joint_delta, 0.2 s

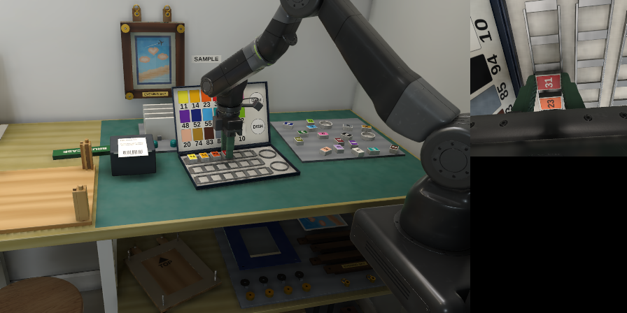R joints -36 63 64 0 52 120, 599 308 826, 1 0 -100, -99 -11 -1, 33. Torso joints 487. Base. Camera -512 598 1382, 86 -25 -45, -25 -97 5

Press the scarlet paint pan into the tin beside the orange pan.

R501498500503505497515 B500500500
